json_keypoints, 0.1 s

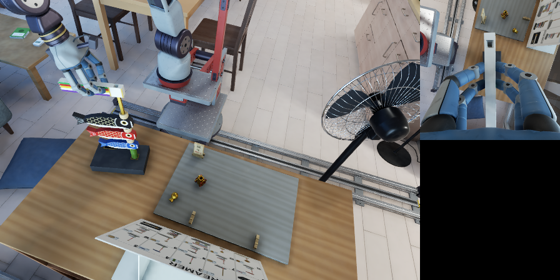R 794 -30 372, -11 34 -94, 96 27 -2, 12, tips 19 -13 146, 18 15 146, -18 14 145, -18 -14 145. Base. Camera 1245 403 854, -62 -12 -78, -30 95 9
{"arm": {"points": [807.6, -70.9, 483.9, 778.9, -34.7, 372.0, 809.6, -26.3, 371.4], "thumb": [18.6, -13.2, 145.7], "index": [18.4, 14.6, 145.8], "middle": [-18.4, 14.4, 145.4], "ring": [-18.4, -13.6, 145.2]}, "base": [0.0, 0.0, 0.000]}

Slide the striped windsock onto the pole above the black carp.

{"arm": {"points": [807.9, -69.6, 462.0, 784.9, -32.2, 349.9, 804.1, -26.9, 349.5], "thumb": [18.6, 5.5, 137.2], "index": [18.4, -11.5, 132.8], "middle": [-18.4, -10.1, 133.4], "ring": [-18.4, 10.4, 133.2]}, "base": [0.0, 0.2, 0.000]}
